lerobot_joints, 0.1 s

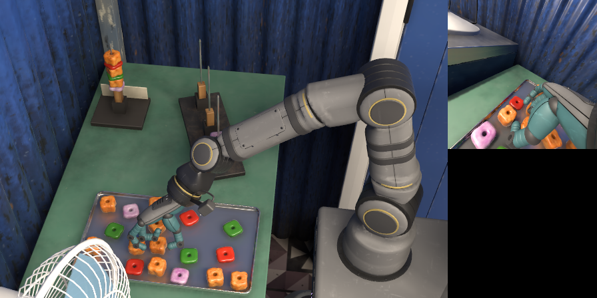R joints 19 5 23 122 53 26 -40, 475 122 823, -7 40 -91, 99 15 -1, 24, tips 13 14 90, 13 65 92, 6 37 63. Torso joints 369. Base. Camera 260 753 1814, 10 -67 -74, -99 -14 0
{"j1.pos": 18.8, "j2.pos": 5.1, "j3.pos": 22.8, "j4.pos": 121.9, "j5.pos": 53.1, "j6.pos": 25.5, "j7.pos": -40.2, "grip.pos": 30, "thumb_x.pos": 13.3, "thumb_y.pos": 14.1, "thumb_z.pos": 90.1, "index_x.pos": 13.2, "index_y.pos": 64.6, "index_z.pos": 92.0, "middle_x.pos": 5.6, "middle_y.pos": 36.9, "middle_z.pos": 62.6, "t1.pos": 369.4, "forward.pos": 0.0, "left.pos": 0.0, "turn_left.pos": 0.0}

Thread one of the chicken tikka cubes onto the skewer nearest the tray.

{"j1.pos": 18.5, "j2.pos": 5.7, "j3.pos": 23.1, "j4.pos": 122.2, "j5.pos": 54.0, "j6.pos": 24.2, "j7.pos": -40.9, "grip.pos": 30, "thumb_x.pos": 13.2, "thumb_y.pos": 14.0, "thumb_z.pos": 90.1, "index_x.pos": 12.9, "index_y.pos": 64.2, "index_z.pos": 91.9, "middle_x.pos": 5.6, "middle_y.pos": 36.9, "middle_z.pos": 62.7, "t1.pos": 369.4, "forward.pos": 0.1, "left.pos": 0.0, "turn_left.pos": 0.0}
